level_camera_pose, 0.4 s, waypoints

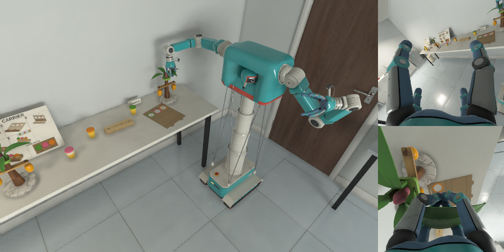R -128 887 1745, 9 99 -9, -9 -8 -99, 0, tips 0 -6 122, 7 0 122, 0 7 122, -7 0 122. L 618 642 964, -99 14 8, 5 -21 98, 126, tips 0 73 123, 73 0 123, 0 -73 123, -73 0 123. Base. Camera 1163, 1 64 77, 100 -2 0
R468722686509599491491492401000t500500500i500500500m500500500r500500500 L654660491401514508505479598126t500500500i500500500m500500500r500500500 B500500500

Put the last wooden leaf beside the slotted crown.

R468725687509599491490492401000t500505497i495497497m498495497r509497495 L655660491401514507504479598126 B499500500
